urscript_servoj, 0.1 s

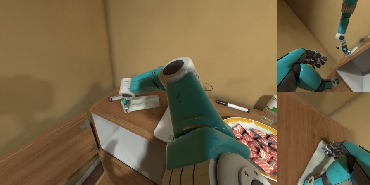R joints -52 111 27 78 68 -41 75, 377 -436 811, 0 0 -100, 65 -76 0, 56, tips 10 -4 81, 14 64 83, 2 60 83, -8 62 80, -18 62 71. L joints 52 56 -77 118 7 19 58, 290 -9 860, 8 -82 -56, -26 52 -81, 34, tips 10 -9 82, 14 -53 83, 2 -53 83, -8 -54 80, -18 -55 72. Torso joints 269. Head -60 33. Camera 98 -78 1178, 42 -73 -55, -87 -50 0
servoj([-0.9123, 1.9402, 0.4733, 1.3574, 1.1833, -0.7105, 1.3053]) # right
rq_move(30) # right
set_thumb([0.010, -0.004, 0.081]) # right
set_index([0.014, 0.064, 0.083]) # right
set_middle([0.002, 0.060, 0.083]) # right
set_ring([-0.008, 0.062, 0.080]) # right
set_little([-0.018, 0.062, 0.071]) # right
servoj([0.9128, 0.9696, -1.3489, 2.0598, 0.1237, 0.3302, 1.0113]) # left
rq_move(117) # left
set_thumb([0.010, -0.009, 0.082]) # left
set_index([0.014, -0.053, 0.083]) # left
set_middle([0.002, -0.053, 0.083]) # left
set_ring([-0.008, -0.054, 0.080]) # left
set_little([-0.018, -0.055, 0.072]) # left
set_torso([0.269])
set_head([-1.0465, 0.5762])

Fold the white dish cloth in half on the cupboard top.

servoj([-0.9073, 1.9301, 0.4706, 1.3610, 1.1823, -0.7013, 1.2860]) # right
rq_move(22) # right
set_thumb([0.010, -0.004, 0.082]) # right
set_index([0.014, 0.062, 0.083]) # right
set_middle([0.003, 0.063, 0.083]) # right
set_little([-0.018, 0.063, 0.071]) # right
rq_move(116) # left
set_ring([-0.008, -0.053, 0.080]) # left
